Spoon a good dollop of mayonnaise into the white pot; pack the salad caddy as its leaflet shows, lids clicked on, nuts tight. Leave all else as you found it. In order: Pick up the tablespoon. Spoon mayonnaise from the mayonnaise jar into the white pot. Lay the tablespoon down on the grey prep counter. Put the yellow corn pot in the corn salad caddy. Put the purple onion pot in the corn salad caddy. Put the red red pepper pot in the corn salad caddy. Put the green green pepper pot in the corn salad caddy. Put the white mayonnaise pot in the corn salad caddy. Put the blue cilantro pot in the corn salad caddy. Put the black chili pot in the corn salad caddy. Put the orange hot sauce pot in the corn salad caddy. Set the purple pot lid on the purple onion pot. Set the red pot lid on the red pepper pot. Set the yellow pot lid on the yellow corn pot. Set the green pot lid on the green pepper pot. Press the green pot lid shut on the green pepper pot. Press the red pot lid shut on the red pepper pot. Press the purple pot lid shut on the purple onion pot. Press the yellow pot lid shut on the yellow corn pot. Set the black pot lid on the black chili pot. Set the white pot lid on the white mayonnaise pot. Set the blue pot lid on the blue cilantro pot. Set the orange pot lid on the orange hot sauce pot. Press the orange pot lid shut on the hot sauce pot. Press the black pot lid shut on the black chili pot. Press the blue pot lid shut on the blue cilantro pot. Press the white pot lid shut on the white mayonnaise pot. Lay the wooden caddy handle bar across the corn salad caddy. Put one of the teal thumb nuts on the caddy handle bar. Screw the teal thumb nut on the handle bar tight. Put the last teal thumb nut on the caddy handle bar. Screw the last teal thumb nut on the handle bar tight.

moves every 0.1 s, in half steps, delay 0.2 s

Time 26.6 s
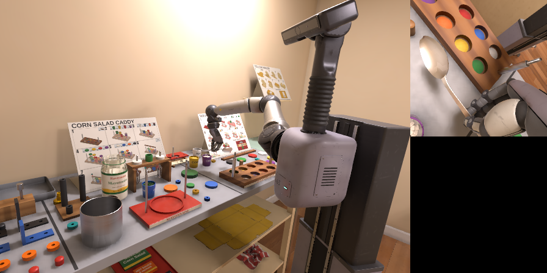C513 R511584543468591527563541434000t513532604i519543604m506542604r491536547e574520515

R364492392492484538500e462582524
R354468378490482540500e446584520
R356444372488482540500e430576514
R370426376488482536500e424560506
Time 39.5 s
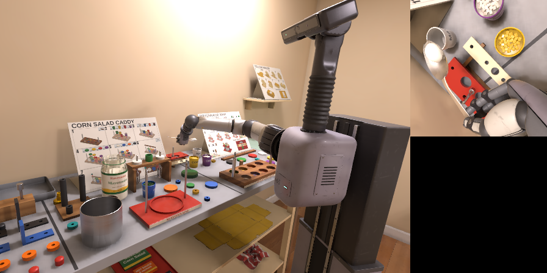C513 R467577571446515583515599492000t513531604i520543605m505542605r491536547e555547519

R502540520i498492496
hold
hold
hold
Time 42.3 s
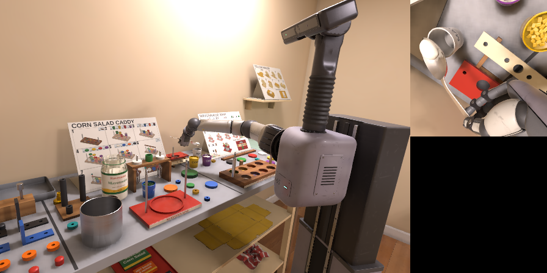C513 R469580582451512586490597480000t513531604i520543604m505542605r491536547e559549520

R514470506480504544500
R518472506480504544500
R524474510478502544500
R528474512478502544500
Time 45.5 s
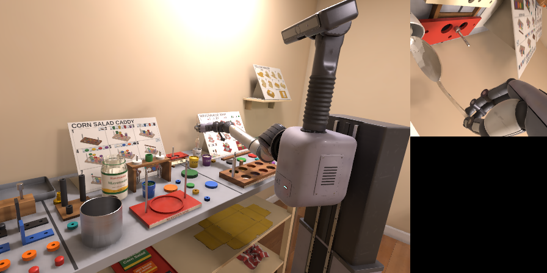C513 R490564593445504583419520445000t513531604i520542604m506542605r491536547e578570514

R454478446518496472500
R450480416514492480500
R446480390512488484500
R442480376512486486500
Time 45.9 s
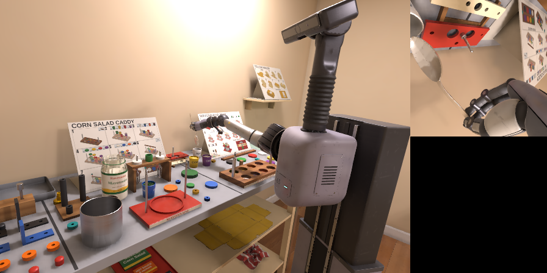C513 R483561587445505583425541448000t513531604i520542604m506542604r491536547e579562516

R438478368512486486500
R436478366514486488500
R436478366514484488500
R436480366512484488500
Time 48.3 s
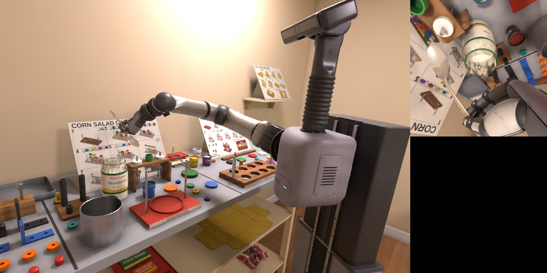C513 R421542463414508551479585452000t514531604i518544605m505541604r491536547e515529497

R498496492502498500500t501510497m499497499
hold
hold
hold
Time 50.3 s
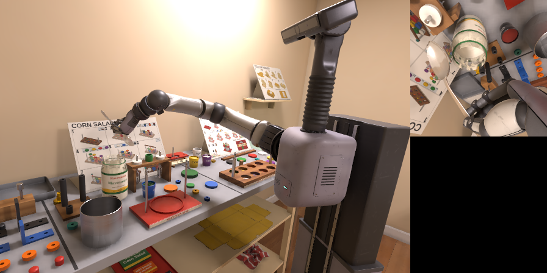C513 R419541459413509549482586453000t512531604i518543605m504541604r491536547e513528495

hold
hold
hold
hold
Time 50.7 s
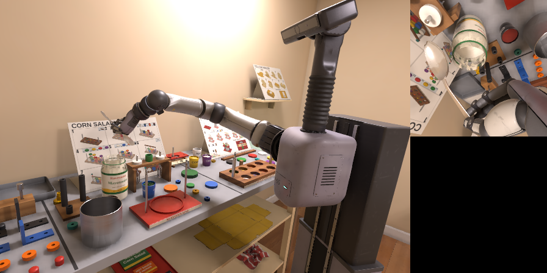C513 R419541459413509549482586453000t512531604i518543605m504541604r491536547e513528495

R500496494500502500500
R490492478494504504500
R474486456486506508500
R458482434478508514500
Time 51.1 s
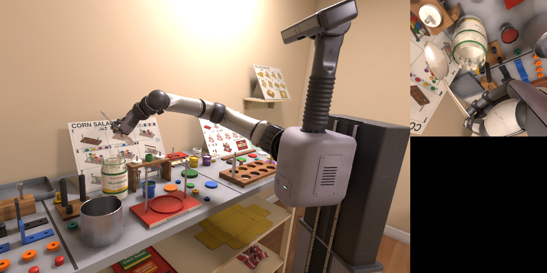C513 R419541459414509550481586453000t512531604i518543605m504541604r491536547e513528494

R452482424470508516500
R466500444466506520500
R486520476466504520500
R504538504466502522500
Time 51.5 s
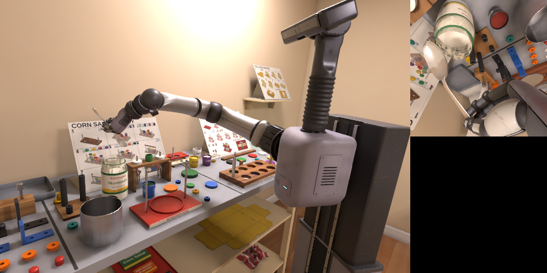C513 R412539449415509552473578443000t512531604i518543605m504541604r491536547e507527486

R512548518466500522500
R516558518466500520500
R516566516468498520500
R514578512472498518500
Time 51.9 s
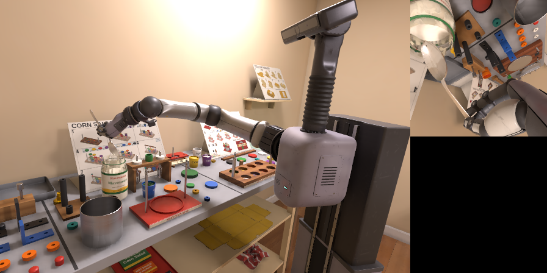C513 R412545449415509552464562430000t512531604i518543605m504541605r491536547e510533493

R510586510476498514500
R506580504488500506500
R502566500502500498500
R500544494516500492500
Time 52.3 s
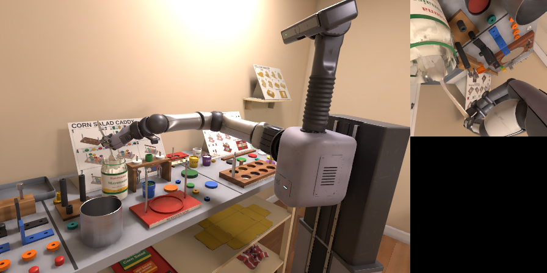C513 R414557452414509550459547422000t512531604i518543605m504542605r491536547e514540498

R498528490524500486500
R496518486536500478500
R494512484548500472500
R488506476556500466500
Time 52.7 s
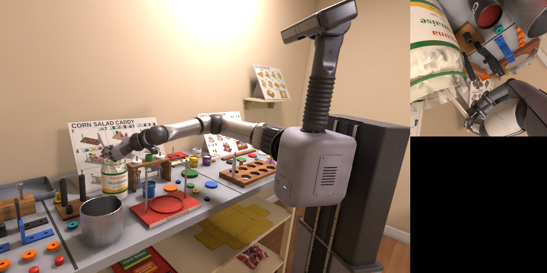C513 R413565451414509551462554425000t512531604i518543605m504542605r491536547e511540495

R484498466562500462500
R476490454564500460500
R472484446568500458500
R470482442574500456500
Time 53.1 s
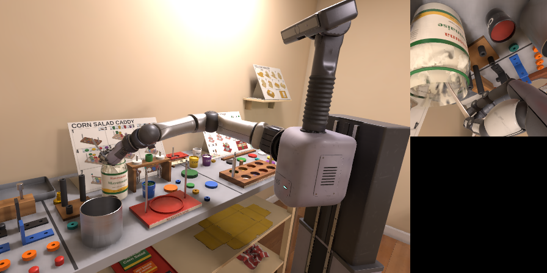C513 R411566448416509554474580446000t512531604i518543605m504541604r491536547e504535483

R472482444576500454500
R478484452568500458500
R486486464556500466500
R490484474544500474500
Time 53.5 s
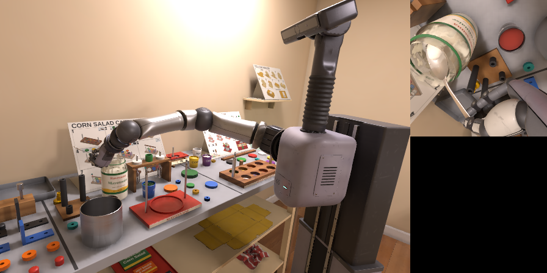C513 R405564439418507557497599483000t512531604i518543605m504541604r491536547e496531459

R494480482536500478500
R496482488524500486500t499510497
R500488492
hold
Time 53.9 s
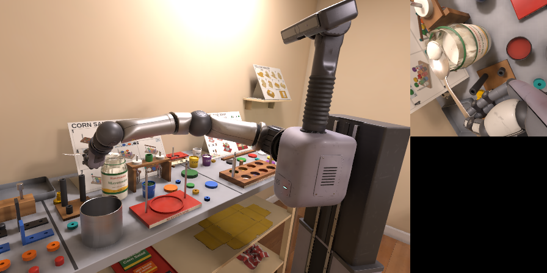C513 R403562435419506558513599508000t512531604i518543605m504541604r491536547e496533444

hold
hold
hold
hold
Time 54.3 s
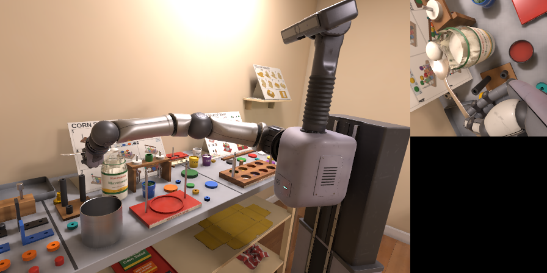C513 R403561435419505559515598511000t512531604i518543605m504541604r491536547e496533442

hold
hold
hold
hold
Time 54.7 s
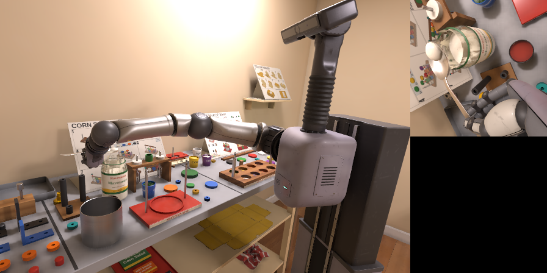C513 R403561435419505559515598511000t512531604i518543605m504541604r491536547e496533442

R502472500
R506446504
R516420522
R528414548500502500500
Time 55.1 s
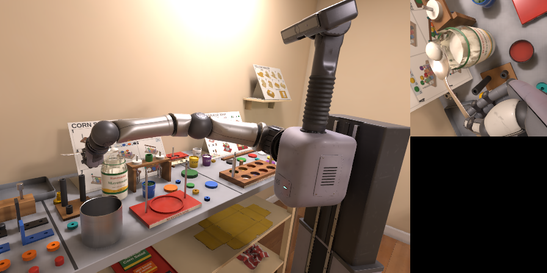C513 R403560435419505559515598511000t512531604i518543605m504541604r491536547e496532442

R542440582500504500500
R554476606500506502500e516474638
R560506622500508502500
R564520626500508502500
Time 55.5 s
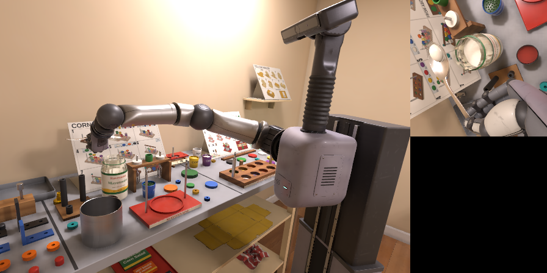C513 R407548443420505560515598511000t512531604i518543605m504541604r491536547e498524457

R566524626500508500500
R566528624500508500500
R566528624500508500500
R566530626500508502500
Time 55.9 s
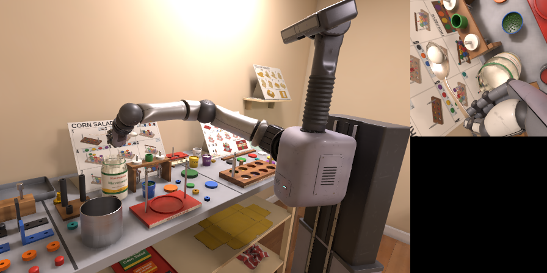C513 R417551464422505563514598510000t512531604i518543605m504541604r491536547e504525480

R564528626500508502500
R564528626500508500500
R564526626500508500500
R564528626500508500500
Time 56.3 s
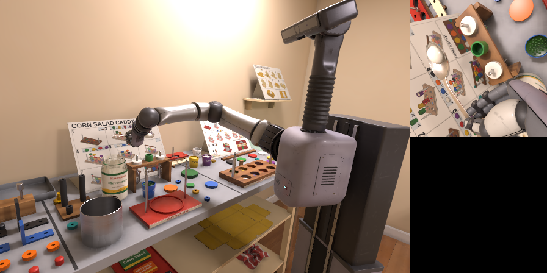C513 R427556484425504566514599510000t512531604i518543605m504541604r491536547e515529497

R564528624500508502500
R564530626500508502500
R564528624500508502500
R564528626500508500500
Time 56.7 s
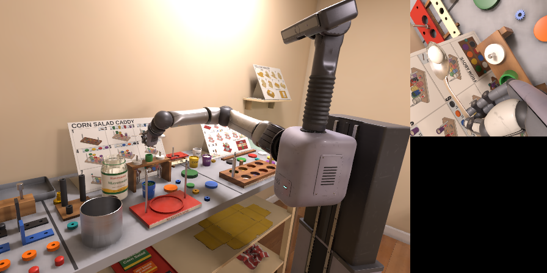C513 R438561505428504569514599509000t512531604i518543605m504541604r491536547e529535509

R564528626500508500500
R564528626500508500500
R564528624500508502500
R564528624500508502500
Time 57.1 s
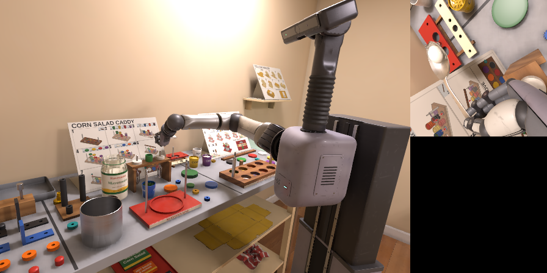C513 R448566526431504572514599508000t512531604i518543605m504541604r491536547e543544517

R564528626500508502500
R562528626500508500500
R562528626500508500500
R562528624500508500500e554522502
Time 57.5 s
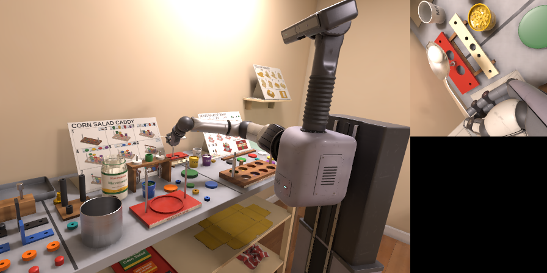C513 R458571546434504575513599507000t512531604i518543605m504541604r491536547e556552519

R560536620500508502500
R556544610
R540552578
R524554544
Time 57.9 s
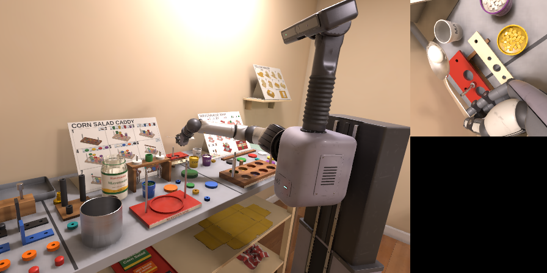C513 R468576566437504577513599506000t512531604i518543605m504541604r491536547e563555519

R510542516500502500500
Rt498510497i500493497m500498499
hold
hold
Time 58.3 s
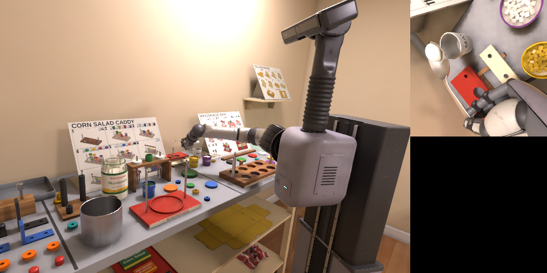C513 R472584575438503578512599505000t512531604i518543605m504541604r491536547e565556519

hold
hold
hold
hold
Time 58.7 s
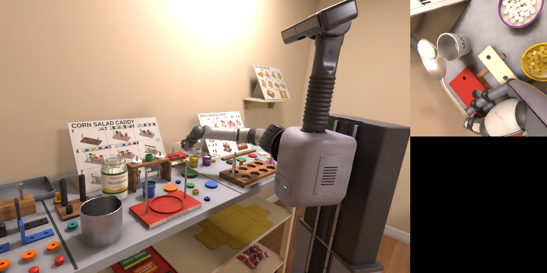C513 R472585575438504578512599505000t511531605i520542605m505542605r491536547e565556519

R498498496
hold
hold
hold
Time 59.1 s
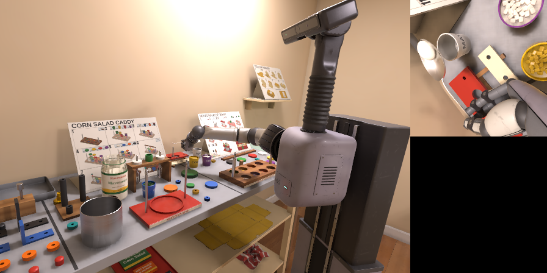C513 R472585574438504578512599505000t511531605i520542605m505542605r491536547e565556519

Rt500510496m500497498
hold
hold
hold
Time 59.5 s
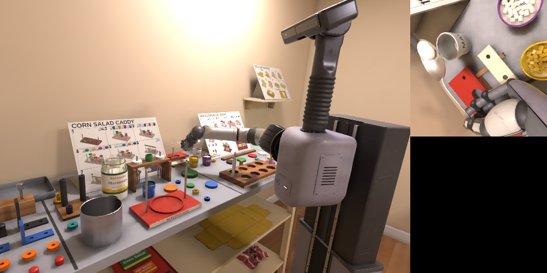C513 R472585574438504578512599505000t512531604i520542605m505542604r491536547e565556519

hold
hold
hold
hold
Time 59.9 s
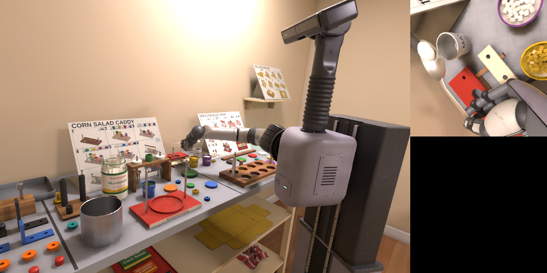C513 R472585574438504578512599505000t512531604i520542605m505542604r491536547e565556519

hold
hold
R502494500496500506500
R504488502490498514500
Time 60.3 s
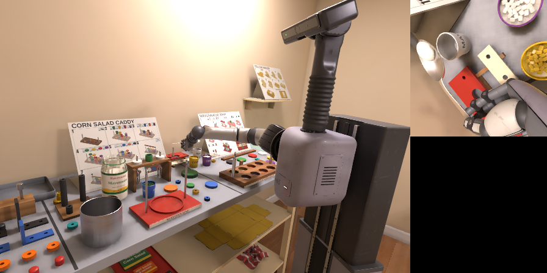C513 R472585574438504578512599505000t512531604i520542605m505542604r491536547e565556519

R506482504480498522500
R508476504474498530500
R508474506470498534500
R508472506470498536500
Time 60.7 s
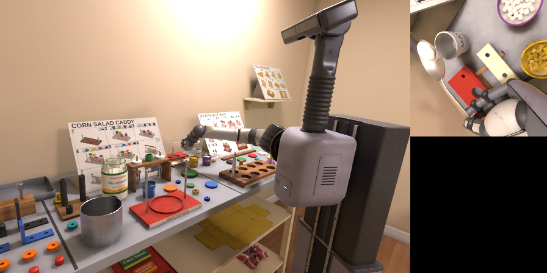C513 R472583575437504578505600499000t512531604i520542605m505542604r491536547e568558519

R510472506470498536500
R510474506470498536500
R510474506468498536500
R510474508468498536500
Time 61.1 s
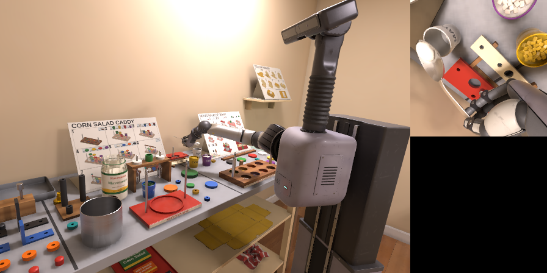C513 R474579576436505576485597482000t512531604i520542605m505542604r491536547e571562517

R512474510468498536500t501510497
R516474514468500536500
R522476518468500536500
R524476520468500536500
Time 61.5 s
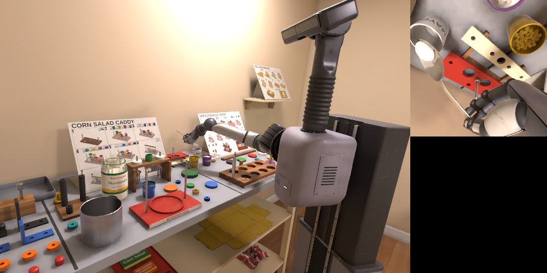C513 R475575578434505575466587464000t512531604i520542605m505542604r491536547e574565516

R526476522468500536500
R526476524468500536500
R526476524466500534500
R528476524466500534500
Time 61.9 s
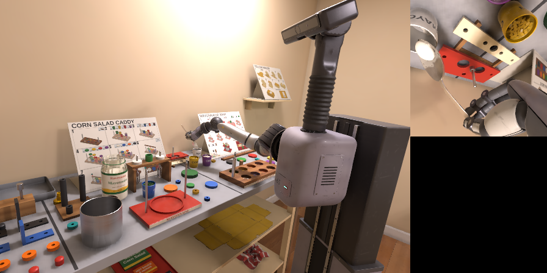C513 R479572581433505574450571450000t512531604i520542605m505542604r491536547e574569515

R528478524466500534500
R528482524468500536500
R530486526468500536500
R532490528468500536500
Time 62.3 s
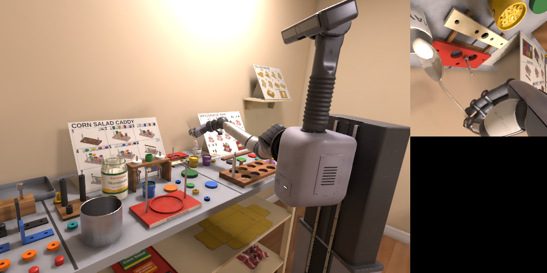C513 R484569586432506573439549438000t512531604i520542605m505542604r491536547e573572514

R532492530466500534500
R532494530466500534500
R532494530468500534500
R532494528468500534500
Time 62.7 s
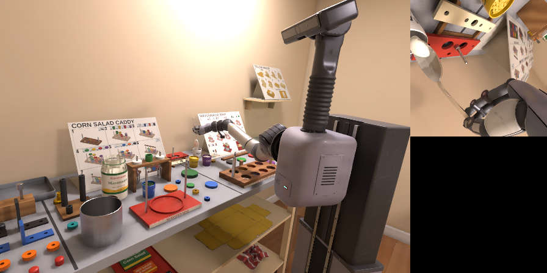C513 R489567591431506572431524432000t512531604i520542604m505542605r491536547e570574513

R526494522474500528500
R520496516480500522500
R512496510488500514500
R506498504
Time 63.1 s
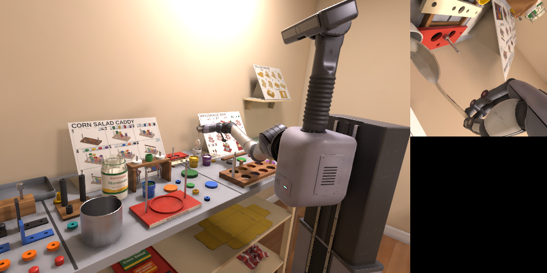C513 R494567595430506571429500429000t512531604i520542604m505543605r491536547e566574513

hold
hold
hold
R498496496500500498500
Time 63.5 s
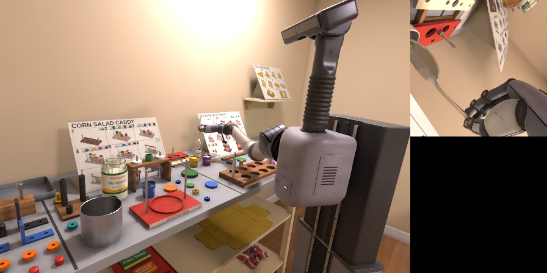C513 R495567597429505570429494429000t512531604i520542604m505543605r491536547e566574513

R494494490504500494500
R486490484512500488500
R478486476520500480500t502510496i498494497m500495498
R472482470526500472500
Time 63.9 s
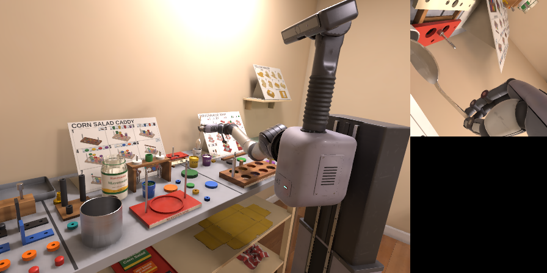C513 R495566596429506570429496429000t512531604i520542604m505543605r491536547e566574513

R468478466530500468500
R466478464532500468500
R466478464532500468500
R464480460530500470500
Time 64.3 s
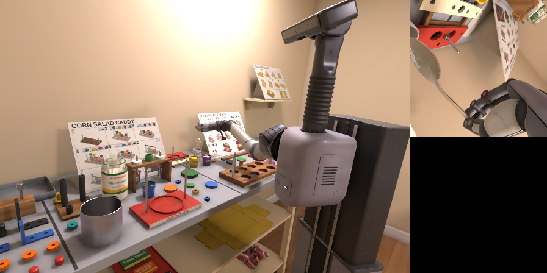C513 R490563591430506572430519431000t512531604i519541604m505542605r491536547e569573514

R460478440524496476500
R452480416520492484500
R446480392516488488500
R440480378516486490500
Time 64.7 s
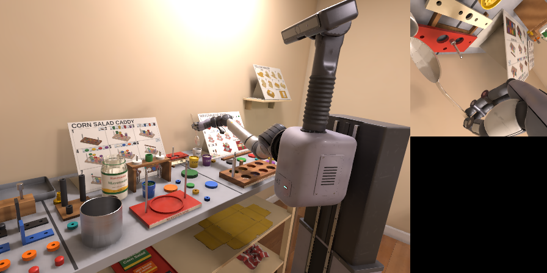C513 R484560585431506572435537434000t512531604i519541604m505542605r491536547e573571514

R436480370516484492500
R436480368516484492500
R436480368516484492500
R436478368516484490500
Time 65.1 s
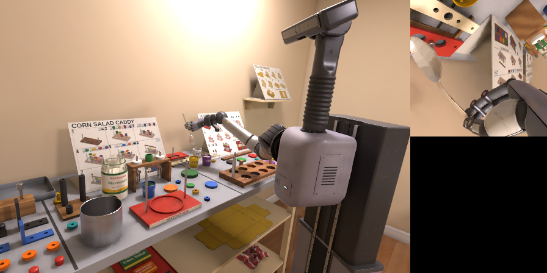C513 R474557566426504567442547433000t512531604i519541604m505542605r491536547e575572514

R436480368516484490500
R436480368516484490500
R436480368516486490500
R436480368514486490500
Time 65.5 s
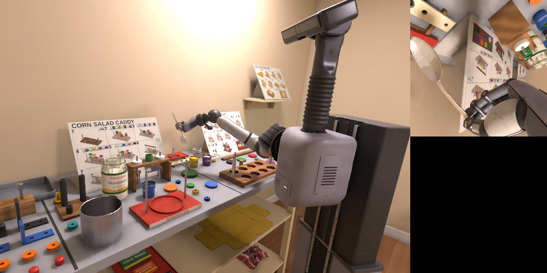C513 R463554543420502560451557434000t512531604i519541604m505542605r491536547e573568515

R436478368516484490500
R436478370516484490500
R436478370516484490500
R436480370516486490500
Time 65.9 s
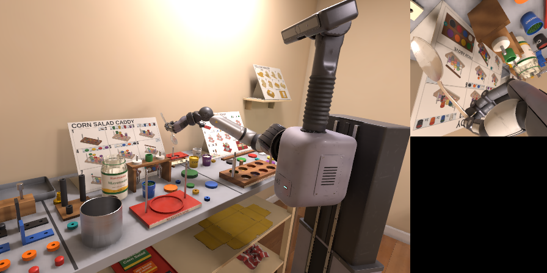C513 R453551524416502554459564435000t512531604i519541604m505542605r491536547e564561518

R436478368516484492500
R436480368516484492500
R436480370516484492500t502511497i499495498m499496497
R438478370516486490500
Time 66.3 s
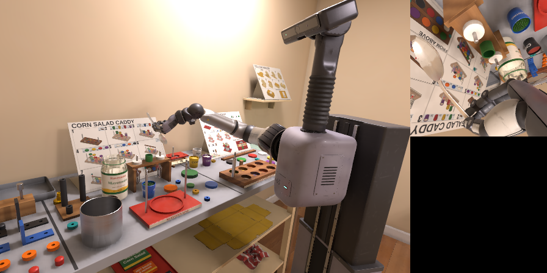C513 R441547501411502546469572438000t512531604i519542604m505542605r491536547e551550519

R438478370516486490500
R438478368516486490500
R438480370516484490500
R440480376514484492500e410434432
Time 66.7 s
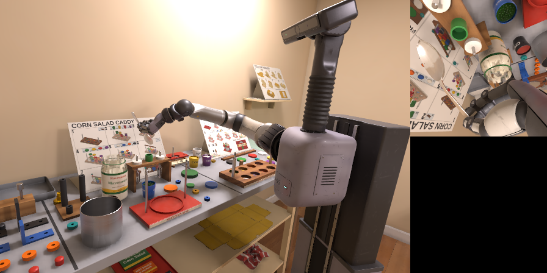C513 R432545483409503540477578442000t513531604i520542605m504542604r491536547e536535513

R450482394512488492500
R462486416510490494500
R478490448
hold
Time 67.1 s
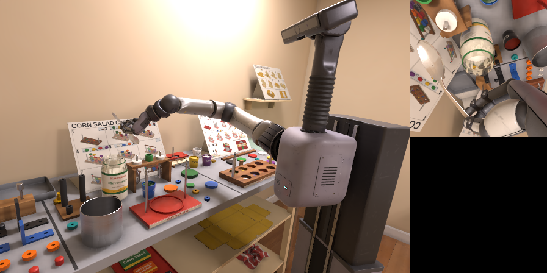C513 R422542464406505534485583447000t513531604i520542605m504542604r491536547e523526503

hold
hold
hold
hold
